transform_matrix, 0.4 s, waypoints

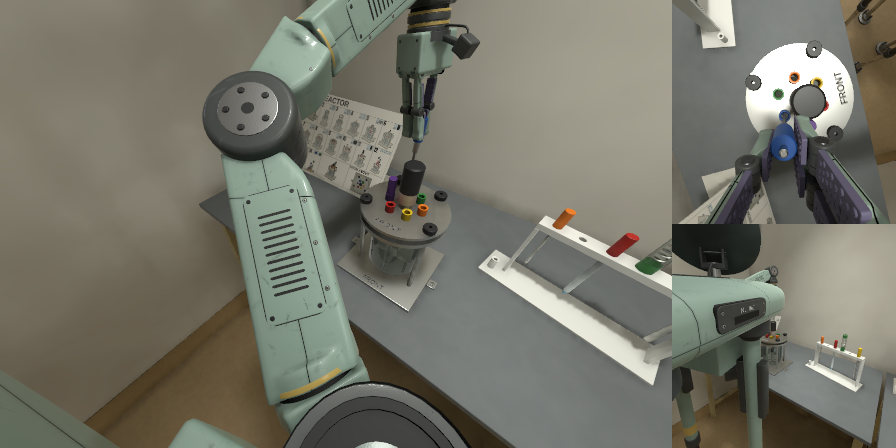R 733 58 1146, -9 -14 -99, -83 55 0, 17. Base. Head 22 45. Camera 232 30 1351, 66 26 -70, 37 -93 0
matrix: -0.543 -0.835 -0.093 0.733 -0.822 0.551 -0.142 0.058 0.169 -0.001 -0.986 1.146; gripper: 0.017
base: 0.000 0.000 0.000
head: 0.378 0.778

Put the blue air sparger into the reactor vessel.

matrix: -0.852 -0.503 -0.147 0.735 -0.495 0.865 -0.087 0.057 0.170 -0.001 -0.985 1.126; gripper: 0.000
